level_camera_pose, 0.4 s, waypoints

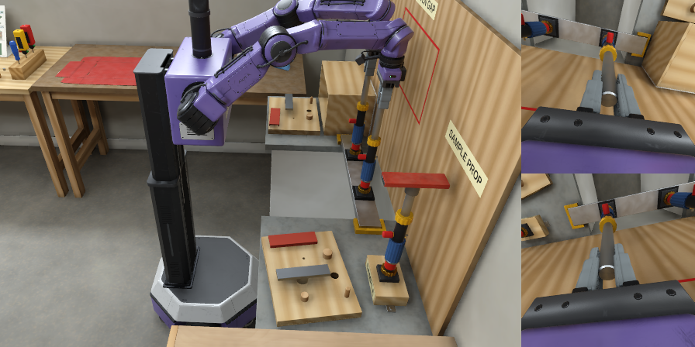R 384 615 1185, 1 100 0, 4 0 100, 21. L 390 616 1425, -1 100 0, 3 0 100, 22. Base. Camera 1808, 1 60 80, 100 -1 0
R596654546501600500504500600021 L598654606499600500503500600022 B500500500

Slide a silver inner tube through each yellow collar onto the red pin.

R596657546501600500504500600000 L597657606500600500503500600000
